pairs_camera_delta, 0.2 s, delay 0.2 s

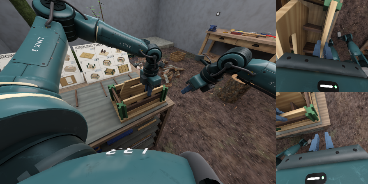R 237 -7 454, -20 41 89, 88 -33 35, 20. L 55 4 501, -1 74 68, 49 59 -64, 11. Base. Head 29 43. Camera 489, 0 -73 -68

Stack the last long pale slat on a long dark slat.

R: position x=+0 y=+0 z=+0 | L: position x=+0 y=+15 z=+14 rotation rx=+0.0 ry=-0.2 rz=+0.1 grip=-11 | base forward=+0 left=+0 turn_left=+0.0 | head pan=-0.1 tilt=+0.0
